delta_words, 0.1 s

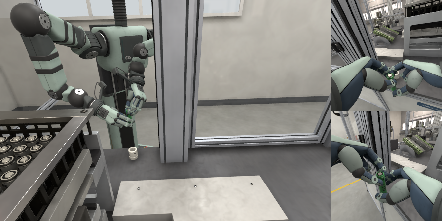R -153 337 592, 66 61 43, 54 0 -84, 32, tips 12 16 105, 20 61 105, 5 61 105, -8 34 51. L -148 302 595, -43 79 -43, -68 3 73, 11, tips 13 -24 105, 20 -47 105, 5 -49 106, -8 -35 48. Camera 444, -1 45 89, 100 2 0

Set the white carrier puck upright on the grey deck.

R right 0 close 1t500500500i500501500m500500500r500500503 L right 0 close 11t501489497i499504499m500506498r500500499
